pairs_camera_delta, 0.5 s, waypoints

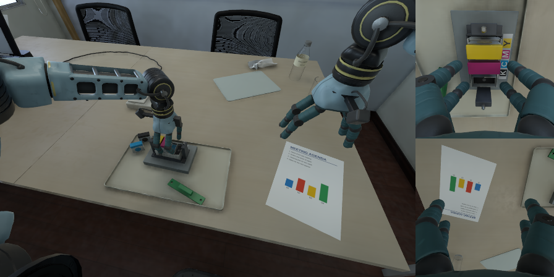R 241 -14 401, 0 67 75, -98 -15 13, 112, tips 19 -66 131, 19 66 131, -19 66 131, -19 -66 131. L -128 14 611, -1 67 75, 24 -72 65, 63, tips 19 40 131, 19 -40 131, -19 -32 130, -19 32 131. Base. Camera 552, 0 -67 -75

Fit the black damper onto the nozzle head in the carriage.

R: position x=+0 y=+0 z=+0 | L: position x=-44 y=-56 z=-11 rotation rx=+0.0 ry=-26.1 rz=-30.3 grip=-3 thumb thumb_x=+0 thumb_y=-1 thumb_z=+0 index index_x=+0 index_y=+2 index_z=+0 middle middle_x=+0 middle_y=-5 middle_z=+1 ring ring_x=+0 ring_y=+5 ring_z=+0 | base forward=+0 left=+0 turn_left=+0.0
